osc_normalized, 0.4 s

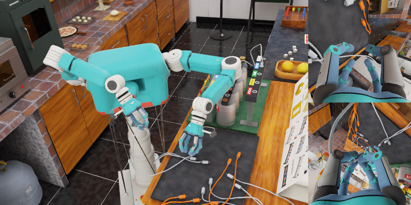R 530 34 294, 50 41 -77, -66 75 -4, 6, tips 0 -14 121, 5 0 115, 0 5 116, -15 0 121. L 570 205 138, 54 -47 -70, 83 19 52, 36, tips 0 25 123, 25 0 123, 0 -25 123, -25 0 123. Base. Camera 1524 14 1138, -80 6 -59, 15 98 -11

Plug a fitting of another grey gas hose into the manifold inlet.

[0.000, 0.000, 0.000, 0.000, 0.000, 0.000, 1.00, 0.000, 0.000, 0.000, 0.000, 0.000, 0.000, 0.000, 0.000, 0.000, 0.000, 0.000, 0.000, 0.000, 0.000, 0.000, 0.000, 0.000, 0.000, 0.42, 0.000, 0.000, 0.000, 0.000, 0.000, 0.000, 0.000, 0.000, 0.000, 0.000, 0.000, 0.000, -0.009, 0.000, 0.000]
